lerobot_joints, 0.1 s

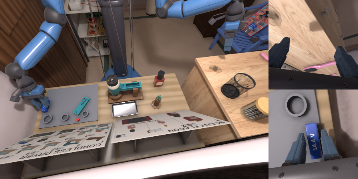R joints 31 12 68 12 -64 143, 517 -432 825, 35 1 -94, 3 -100 0, 33. L joints 55 11 110 0 -95 -4, 359 619 1045, 24 35 -90, -79 62 3, 94. Torso joints 805. Base. Camera 843 52 1461, -51 6 -86, 11 99 1
{"right_j1.pos": 31.3, "right_j2.pos": 12.4, "right_j3.pos": 68.2, "right_j4.pos": 12.2, "right_j5.pos": -64.0, "right_j6.pos": 143.0, "right_grip.pos": 35, "left_j1.pos": 55.4, "left_j2.pos": 10.6, "left_j3.pos": 109.6, "left_j4.pos": 0.1, "left_j5.pos": -94.9, "left_j6.pos": -3.8, "left_grip.pos": 100, "t1.pos": 805.4, "forward.pos": 0.0, "left.pos": 0.0, "turn_left.pos": 0.0}

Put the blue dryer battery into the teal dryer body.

{"right_j1.pos": 31.3, "right_j2.pos": 12.4, "right_j3.pos": 68.2, "right_j4.pos": 12.2, "right_j5.pos": -64.0, "right_j6.pos": 142.9, "right_grip.pos": 0, "left_j1.pos": 55.4, "left_j2.pos": 10.5, "left_j3.pos": 109.7, "left_j4.pos": 0.1, "left_j5.pos": -94.9, "left_j6.pos": -3.8, "left_grip.pos": 100, "t1.pos": 805.4, "forward.pos": -0.1, "left.pos": 0.1, "turn_left.pos": 0.0}
